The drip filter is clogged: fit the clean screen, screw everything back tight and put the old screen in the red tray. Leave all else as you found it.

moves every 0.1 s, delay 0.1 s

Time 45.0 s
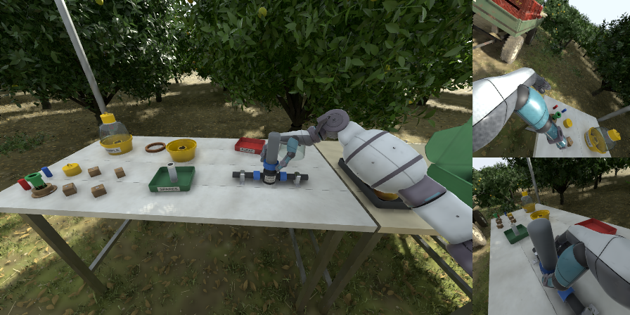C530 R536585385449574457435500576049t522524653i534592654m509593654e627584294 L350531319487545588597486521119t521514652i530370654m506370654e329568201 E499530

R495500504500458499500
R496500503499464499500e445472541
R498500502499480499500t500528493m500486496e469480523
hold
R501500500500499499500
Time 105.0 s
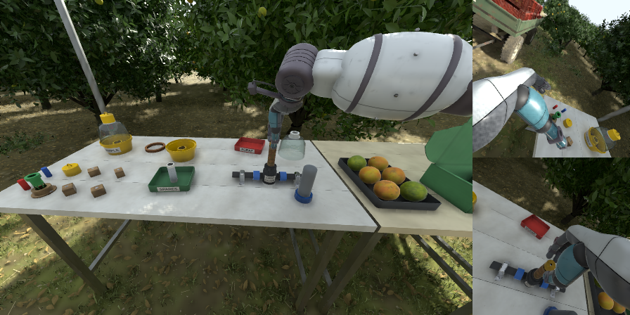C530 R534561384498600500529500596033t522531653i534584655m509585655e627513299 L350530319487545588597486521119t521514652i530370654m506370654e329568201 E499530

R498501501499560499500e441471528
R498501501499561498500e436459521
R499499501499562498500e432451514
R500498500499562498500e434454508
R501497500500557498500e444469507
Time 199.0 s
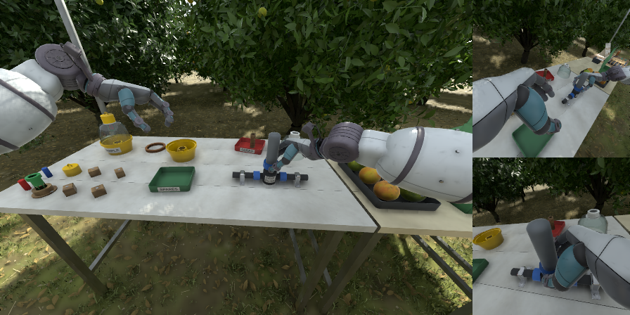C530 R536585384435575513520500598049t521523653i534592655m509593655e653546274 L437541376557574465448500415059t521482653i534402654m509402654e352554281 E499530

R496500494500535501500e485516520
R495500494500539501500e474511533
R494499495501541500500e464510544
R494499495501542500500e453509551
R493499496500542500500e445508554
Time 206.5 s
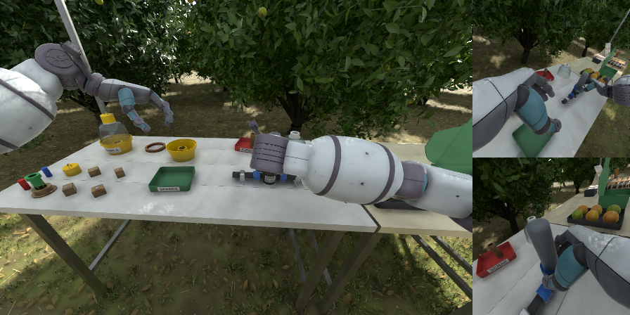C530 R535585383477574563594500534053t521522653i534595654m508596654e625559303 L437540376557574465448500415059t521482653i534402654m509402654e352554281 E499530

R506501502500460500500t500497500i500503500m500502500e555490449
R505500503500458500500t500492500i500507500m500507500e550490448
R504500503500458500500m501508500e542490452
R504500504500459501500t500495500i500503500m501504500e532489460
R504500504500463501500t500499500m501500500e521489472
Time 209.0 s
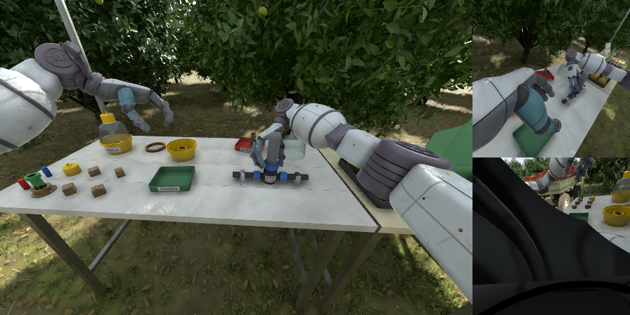C530 R534585385510574434401499484052t522520654i534593655m509593654e588551324 L437540376557574465448500415059t521482653i534402654m509402654e352554281 E499530

R504499501500516499500t501518497i499491499m500491498e532500489
R506500500500530499500t503529494i498486497m499487496e561504476
R507500499501540500500t503530493m499487496e578509465
R508500498501543500500t503531493i498485497m499485496e580508457
R507500497500543501500t503530493e576506451
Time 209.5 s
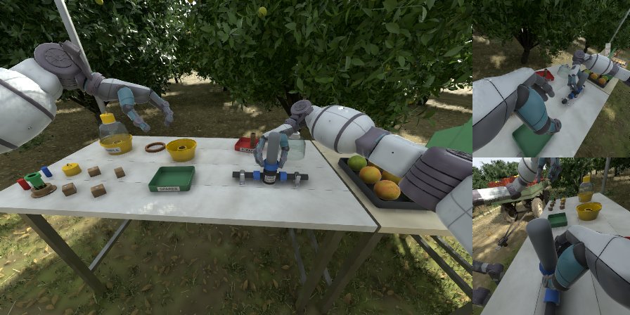C530 R535586385482575436404500527049t521522653i534591654m509592654e607552316 L437540376557574465448500415059t521482653i534402654m509402654e351554281 E499530

R506500496500543501500i498484497e570501448
R505500496500543501500
R505500495500543501500
R504500495500538501500
R502500495501533501500e531481465
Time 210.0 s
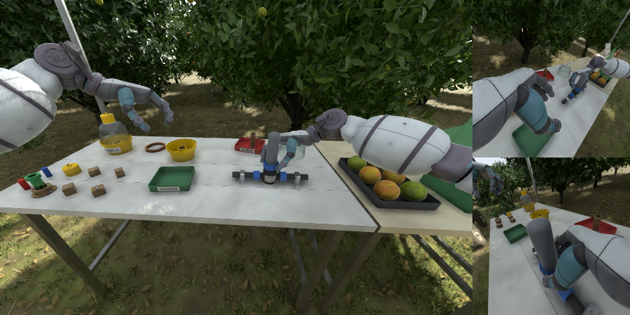C530 R535585385444574464447501585049t521523653i534591655m509593654e640552290 L437540376558574465448500415059t521482653i534402654m509402654e351554281 E499530

R502500495501529500500e524478471
R501500495500527500500e518478477
R501500495500524500500e511482485
R500501495500523500500e509492487
R499501495500523500500t505529493e506507491
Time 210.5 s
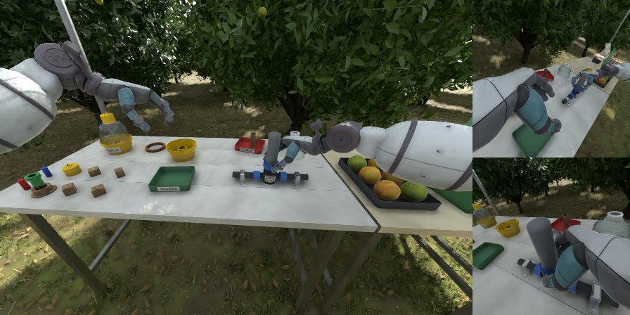C530 R536585384434575495492500600049t521523653i534591655m509593654e651543277 L437540376558574465448500415059t521482653i534402654m509402654e352554281 E499530

R499500495500525501500e503519495
R499500495500527501500e499528500
R498500495500529500500e493527507
R497500494500534500500e485520518
R496500494500539500500e477514530
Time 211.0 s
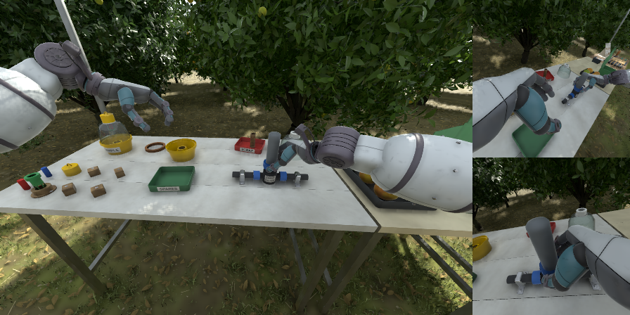C530 R536586383438575525538500592049t522523653i534592655m509593654e652552275 L437540376557574465448500415059t521482653i534402654m509402654e352554281 E499530

R495499495500541500500e466510542
R494499495500542500500e455509550
R494499496500542500500e446509554
R494498497500539500500e446509549
R495498498500524500500e463505531
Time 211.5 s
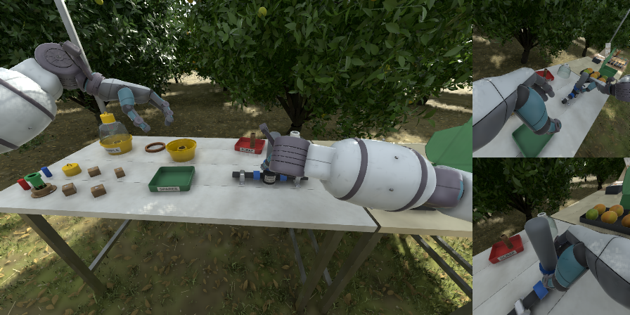C530 R535586383470574560590500544049t522523653i534592655m509593654e634558295 L437540376557574465448500415059t521482653i534402654m509402654e352553281 E499530

R497498499500510500500
hold
R500498499
Rt503520497i499488498m500488497
R499498499500502500500t501506499i500496499m500496499
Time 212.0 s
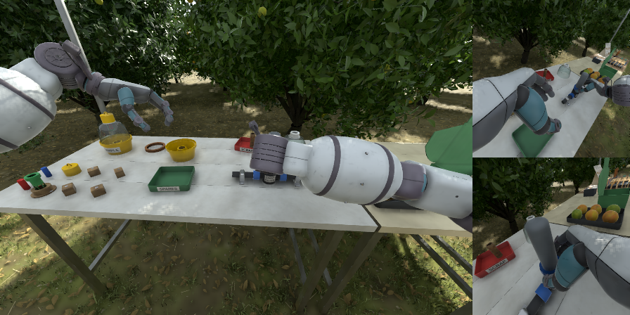C530 R535586383480574564595500530049t521523653i534592655m509593654e624559303 L437540376557574465448500415059t521482653i534402654m509402654e352554281 E499530

R499498499500503500500t500499500i500501500m500501500
R499499500501501500500
R500499500501494501500i500501500
R503499501500480500500t500499500m500501500e530494476
R505499502500467500500t500497500i500502500m500502500
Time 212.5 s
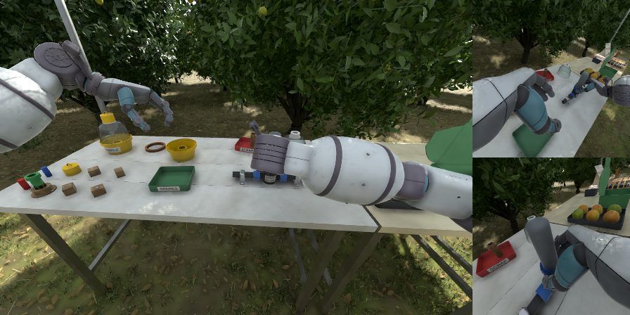C530 R535586383477574563594500535054t521521653i534595655m509596655e625559303 L437540376558574465448500415059t521482653i534402654m509402654e352554281 E499530

R506499502500460500500t500494500i499507500m500506500e554489449
R505501502500458500500t501493500m500507500e550489448
R504500503500457501500t501496500m500504499e541488452
R504500504500459501500m500500499e531489461
R504498504500464501500m500499500e520488474
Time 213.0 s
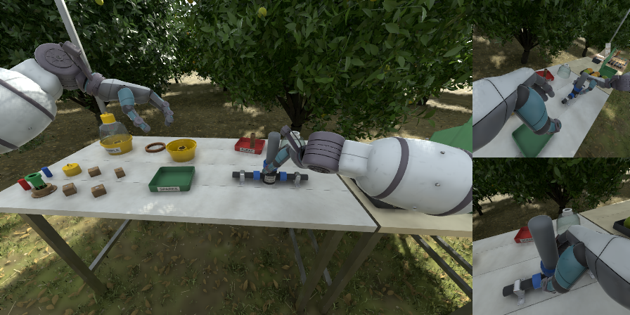C530 R535586383443575532549500587067t521515653i533601655m509602654e647554281 L437540376557574465448500415059t521482653i534402654m509402654e352554281 E499530

R503499504500470501500e511485486
R502499504500473501500e505487494
R502500504500474501500e501490500
R502500505500475501500e497497505
R501499506500476501500e493507510
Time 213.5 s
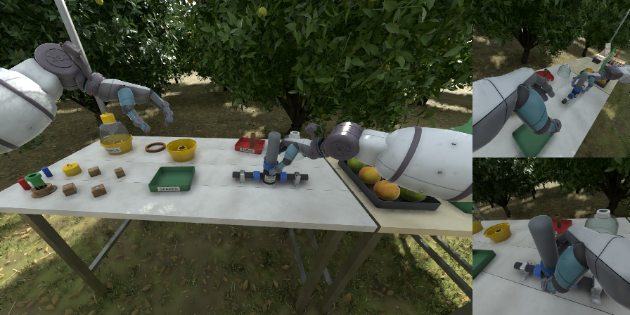C530 R535586383434575499499500600067t521514653i533602655m509601654e652548275 L437540376557574465448500415059t521482653i534402654m509402654e352554281 E499530

R500499505500475501500e488523514
R499500504500472500500e480538521
R499500505500469500500e472537528
R498501505499465500500
R496500505499461500500
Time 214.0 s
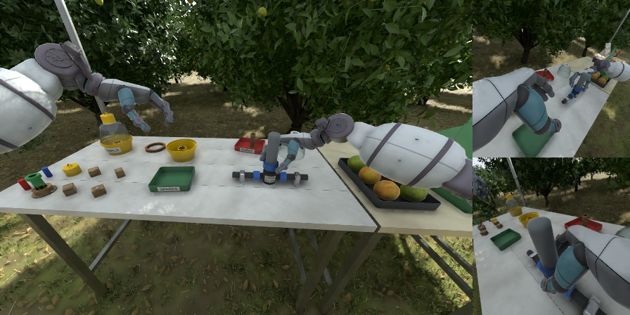C530 R536586385442575468451500587067t521515653i533602655m509601654e644560284 L437540376557574465448500415059t521482653i534402654m509402654e351554281 E499530

R495500505500459500500
R495500504500458500500
R494500503499458499500e433486552
R493499503499458498500t500502500m500499500e428477549
R494498503500458497500t500505500i500496499m500495500e422475545
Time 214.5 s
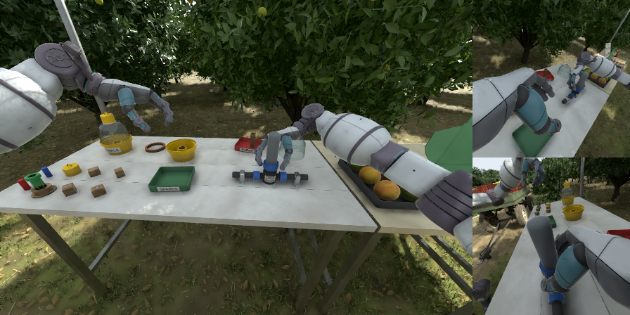C530 R535586385477574437406498533067t521515653i533602655m509601654e617563308 L437540376557574465448500415059t521482653i534402654m509402654e351553281 E499530

R494499501500459497500t500509500i500492499m500492500e421475537
R495499500500471498500t500511500i500490500m500490500e444474525
R497498500500485498500t500504500i500495500m500495500e471477512
R501499500500496498500t500499500i500496500m500495500
R502499500500503498500t500508499m500495499
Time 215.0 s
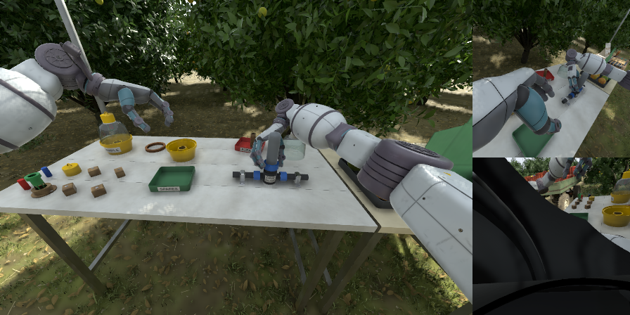C530 R534586385509575434401498485053t521520653i533593655m509593655e588552324 L437540376557574465448500415059t521482653i534402654m509402654e352554281 E499530

R504500500500517499500t501520497i500491499m500490497
R506500500500532499500t503531493i499487497m500486495e565507474
R508500499500540500500e579508463
R508500497500542500500t503531493i498486497m499485496e580508455
R506499496500543501500e577505449
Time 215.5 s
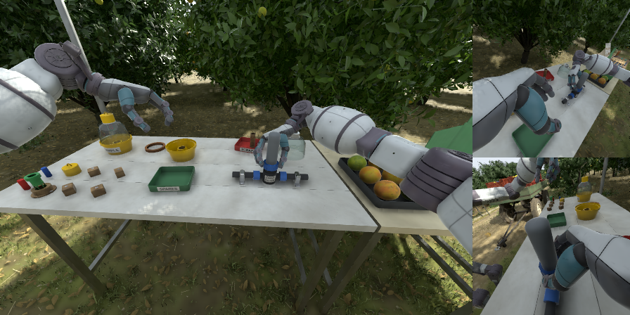C530 R535586385482574436404500528049t521523653i534592654m509592654e608553315 L437540376557574465448500415059t521482653i534402654m509402654e351554281 E499530

R506500496500543501500i499484497m499483495
R505500495501543501500
R504500494501542501500e554491448
R503500494501538501500e543484455
R502500494500532501500e531481465
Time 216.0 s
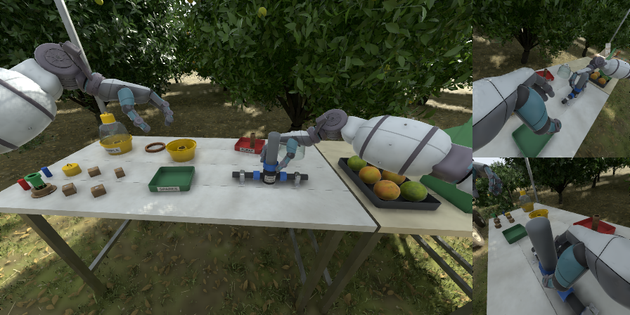C530 R536586385443575465448500585049t521522653i534592654m509592654e640552290 L437540376558574465448500415059t521482653i534402654m509402654e351554281 E499530

R501500494500529501500
R500500495500526500500
R500500495501524500500
R499500494501523500500
R498500494500523500500e506507491
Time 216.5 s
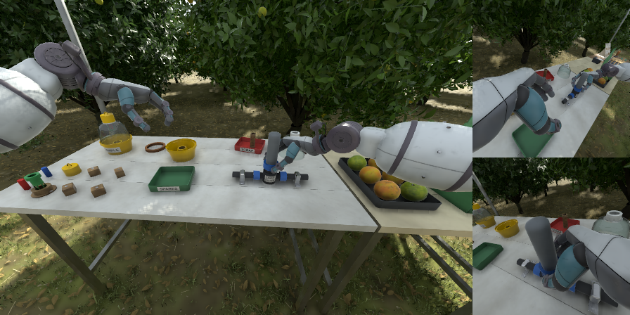C530 R536586384434575495493500600049t521523653i534592654m509592654e651543276 L437540376558574465448500415059t521482653i534402654m509402654e352554281 E499530

R498500494500525500500t504530493i498485497e502522496
R498500495501527500500e497532501
R497500495501529500500
R496500495500534501500
R495499495500539501500
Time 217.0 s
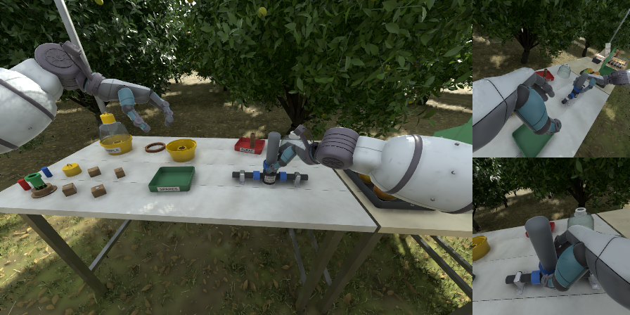C530 R536586384439575526539500592049t522523653i534592654m509592654e652552275 L437540376557574465448500415059t521482653i534402654m509402654e351554281 E499530

R494499495501542500500e465513543
R493499496501542500500e454509551
R493499497501542500500e445508554
R493498497500537500500e445508548
R495498499500523499500e464504530
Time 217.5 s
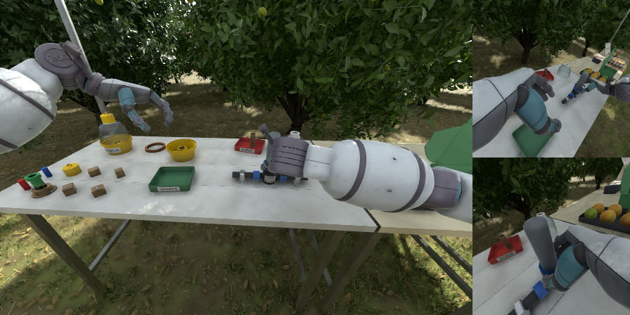C530 R535587383471574561590501543049t521523653i534592654m509592654e634559296 L437540376557574465448500415059t521482653i534402654m509402654e352554281 E499530

hold
Rt505529494i498484497
R499498500
R498498500501501500500t503519496i499490498m500489497
R498498500501503500500t500505500i500498500m500497500
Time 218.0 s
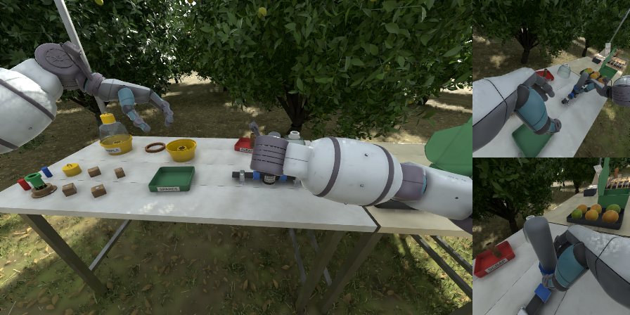C530 R535587383480575563595500530049t522522653i534592655m509592654e625560303 L437540376557574465448500415059t521482653i534402654m509402654e351554281 E499530

Rt499500500i500501500m500501500
R499498500500500501500t500499500
R500499501500493500500i500501500
R502499502500478500500t501499500m500500499
R504499502500465500500t501496500i500503500m500502500e549490458
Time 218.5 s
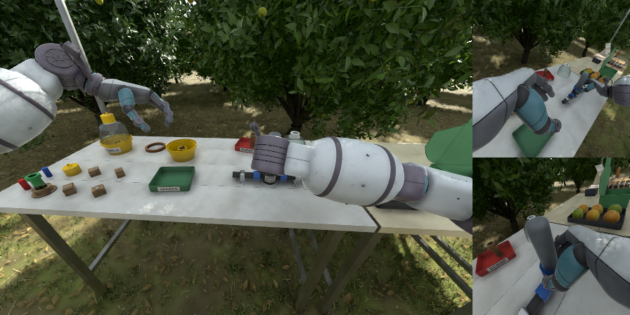C530 R535586383477575562594500535054t521521653i534595655m509595655e625560303 L437540376557574465448500415059t521482653i534402654m509402654e352554281 E499530

R506500502500459500500t500493500i500507500m500506500e554488449
R505500502500458501500t500494500i500506500m500508500e549489448
R504500503500458501500t500497500m500505500e540489453
R504499504500460501500m500501500e528488464
R504499504501465501500e519488475
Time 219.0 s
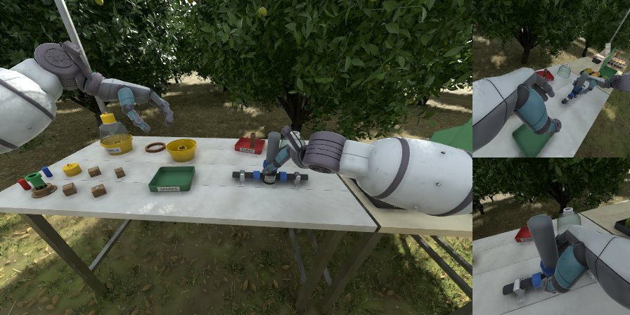C530 R535587383442576531548500588067t521515653i534601655m509603654e648555281 L437540376557574465448500415059t521482653i534402654m509402654e351554281 E499530

R503499504501469502500m500499500e511485486
R503499504500472501500e505485495
R503499505500474501500
R501500505500475501500
R500500505500476501500e491509512
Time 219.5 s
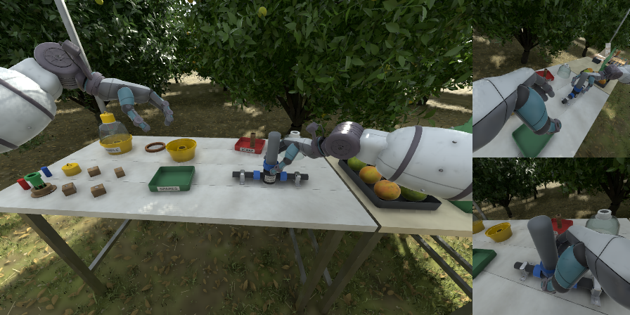C530 R536586384434575498497500600067t521514653i534601655m509602654e653548275 L437540376557574465448500415059t521482653i534402654m509402654e352554281 E499530

R500500505499474500500e485525517
R499500504499471500500e478538523
R499501504500469500500e471537529
R498501505500465501500e462524539
R496499505500461500500
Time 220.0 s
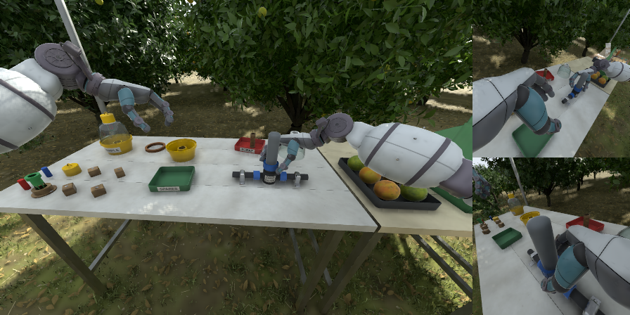C530 R536586384443575466449500586067t521514653i534601655m509602654e644560285 L437540376557574465448500415059t521482653i534402654m509402654e351554281 E499530

R495500504499458500500
R494500504499458499500
R494501504499458499500e431485551
R494499503500458498500t500502500i500498500m500498500e427477548
R494498502500458498500t500506500i500494500m500494500e422476543
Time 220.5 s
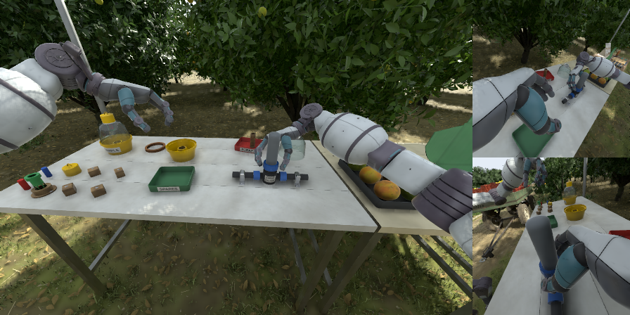C530 R535586385478574436405498530067t521514653i534601655m509602655e615562309 L437540376557574465448500415059t521482653i534402654m509402654e352554281 E499530

R493499500500461497500t500509500i500491500m500491500e425475535
R495499500500473497500t500511500i500490500m500490500e448475522
R498498500500487498500t500503500i500498500m500499500e475479510
R502499500500498498500t501512498i499497499m500498499
R503499500500506498500t502523496i499491498m500492497
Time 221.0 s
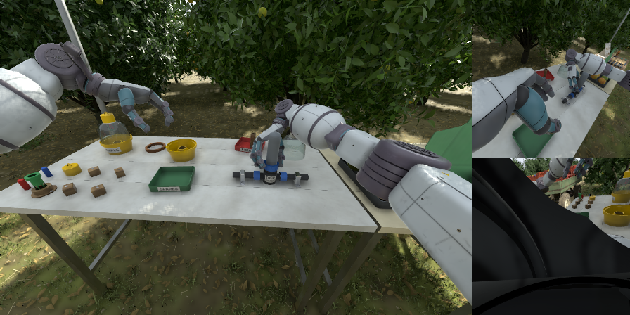C530 R534586385509574434401499484053t521520654i534593655m509594655e588552324 L437541376557574465448500415059t521482653i534402654m509402654e352554281 E499530

R504500500500520499500t503527494i499487497m500488496
R505500500500534500500e568508472
R507500499500541501500t503530493i498484497m500485496e580508461
R507500497500542501500e579507454
R506500497501542501500e574505450
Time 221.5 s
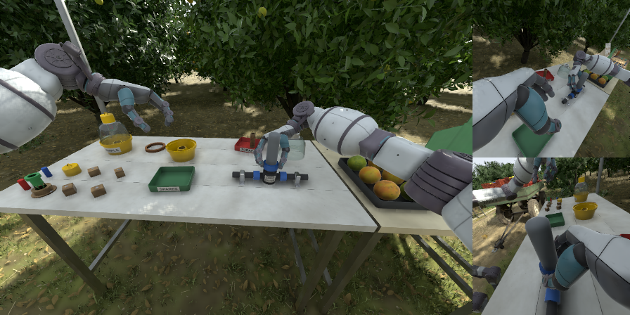C530 R535586385479574436405500531049t521523653i534592654m509593654e610553314 L437540376557574465448500415059t521482653i534402654m509402654e351554281 E499530

R505500496501543501500e569501446
R504500495500543501500e561496446
R504500494500541501500e550489451
R503500494501536501500e539485458
R501500495501532501500e530482465
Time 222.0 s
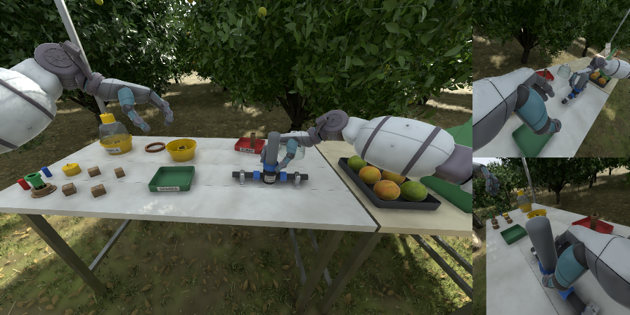C530 R536586385443575466450501587049t521523653i534592654m509593654e641552289 L437540376557574465448500415059t521482653i534402654m509402654e351554281 E499530

R501501495500529501500e521481474
R500500495500525501500
R499500495501523500500
R499500495501522500500e507496490
R498500495500523500500e504512493
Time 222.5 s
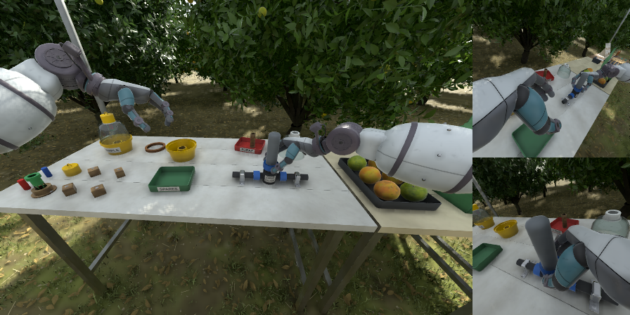C530 R536586384433574496495500600049t521523653i534592655m509593654e652543276 L437540376557574465448500415059t521482653i534402654m509402654e352554281 E499530

R498500495500526500500e501525497
R498500495501528500500e496530502
R497500495501532500500e492525510
R496500495500537500500e482517523
R495500495500540500500e471514536
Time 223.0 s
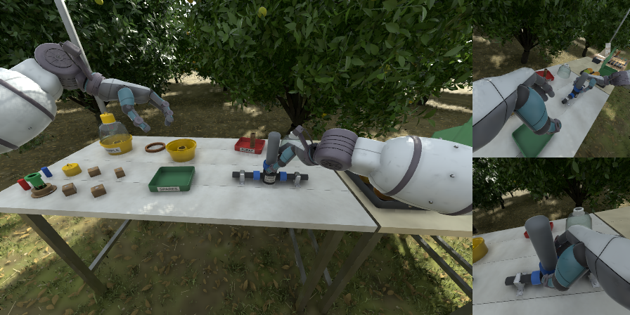C530 R536587383440575529543500590049t521523653i534593655m509593654e651553276 L437540376557574465448500415059t521482653i534402654m509402654e351554281 E499530

R494499496501542500500e461512546
R494499496501542500500e451510552
R493499497500542500500e443509554
R494498498500533499500e450507543
R496498499500518499500
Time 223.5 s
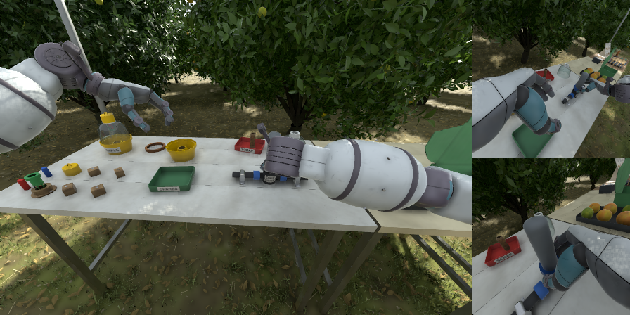C530 R535587383473574561592501539049t521524653i534593655m509593654e632559297 L437540376557574465448500415059t521482653i534402654m509402654e352554281 E499530

hold
hold
hold
R499498500501502499500t502515498i499492499m499492499
R499498500501503500500t500499500i500499500m500499500
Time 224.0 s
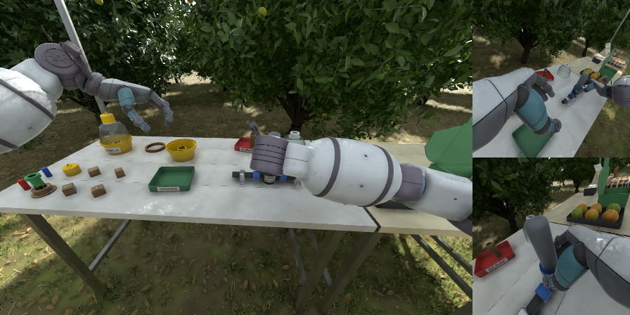C530 R535587383480575563595500530049t520523653i534593655m509593654e624561303 L437540376557574465448500415059t521482653i534402654m509402654e351554281 E499530

R499499500500501500500i500501500m500501500
R500499500500496500500
R502499501500481500500t501500500i500501500
R504500502500467500500t501499500m501500500e548490460
R506500502500460500500t500495500i500504500m501503500e554488450
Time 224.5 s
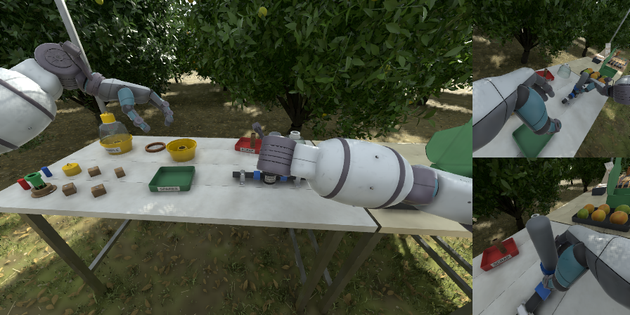C530 R535586383471575560590500544054t520521653i534595655m509596654e628560300 L437540376558574465448500415059t521482653i534402654m509402654e352554281 E499530

R505500502500458500500t500491500i500506500m500508500e549488449
R504500503500458501500t501494500e542489452
R504500504500459501500t501497500m499503500e533487460
R504499504501463501500m500499500e521489472
R504498504501468501500e512485484
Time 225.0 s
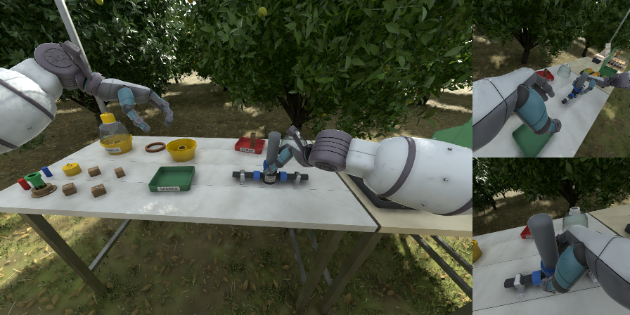C530 R535587383439575525538500593068t521514653i534601655m509603654e650554278 L437540376557574465448500415059t521482653i534402654m509402654e352554281 E499530

R503500504500472501500e506486493
R502499505500474501500e501490500
R501500505500475501500e497498505
R501500505500476501500e493506510
R501500505499474501500e487521516
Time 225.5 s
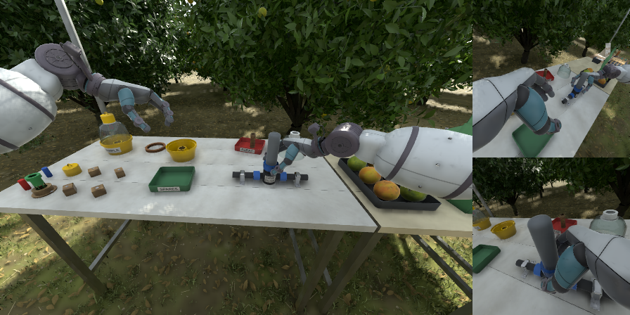C530 R536587384434575494490500600067t521514653i534601655m509602655e652549276 L437540376557574465448500415059t521482653i534402654m509402654e352554281 E499530

R499500505499472500500e479536522
R498501505500470500500e472537528
R498501504500465500500
R497500504500461500500
R495499505499459500500
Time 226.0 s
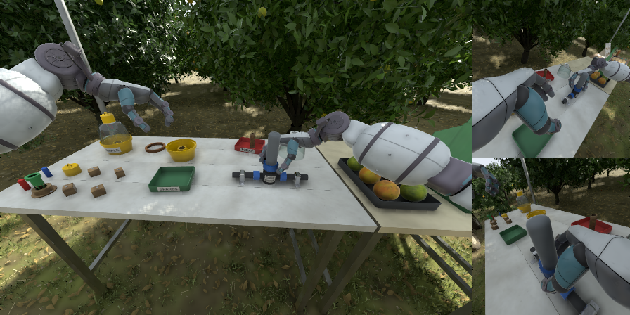C530 R536586384447575460440500580067t521514653i534601655m509602655e640563288 L437540376557574465448500415059t521482653i534402654m509402654e351554281 E499530

R494500505499458499500
R494500504499458499500e432486552
R494500502500458499500t500502500i500499500m500498500e430478548
R494498502500458498500t500505500i500495500m500495500e423476544
R493499501500459497500t500509500i500492500m500492500e421475538
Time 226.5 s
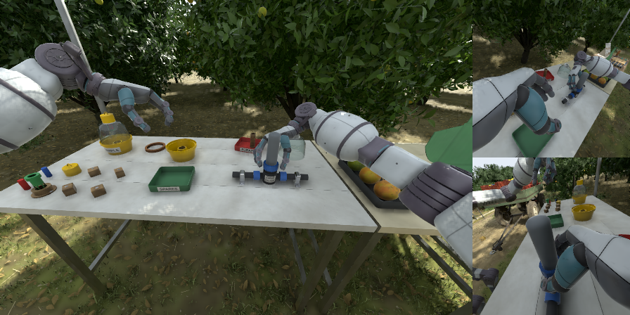C530 R535587385486575435402498519066t521515653i534601655m509601655e610561313 L437540376557574465448500415059t521482653i534402654m509402654e352554281 E499530

R494499500499471497500t500511500i500490500m500490500e443474525
R498499500500485497500t500509500i500494500m500495500e472477512
R502499500500496498500t500499500i500495500m500495500
R502499500500503499500t500511498i499493498m500493498
R504500500500517499500t502527494i498485496m499485495
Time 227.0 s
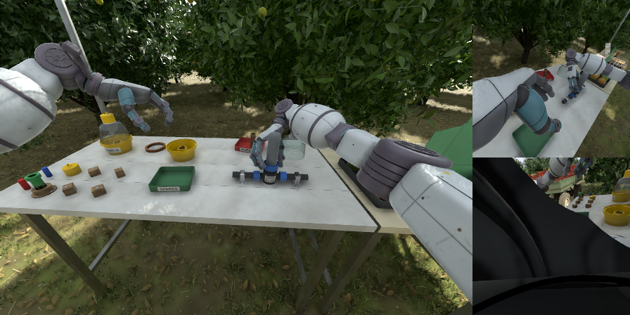C530 R534586385509574434401499485052t521520654i534592655m509593655e588551324 L437540376557574465448500415059t521482653i534402654m509402654e352554281 E499530

R506500500500532499500t504541489i498480495m499480493e564507474
R508500499500541500500m499482494e579508463
R508500498500543501500t504542488i498480495m499480494e580507456
R507500497500543501500e576506450
R506500496500543501500i497479495e570502447
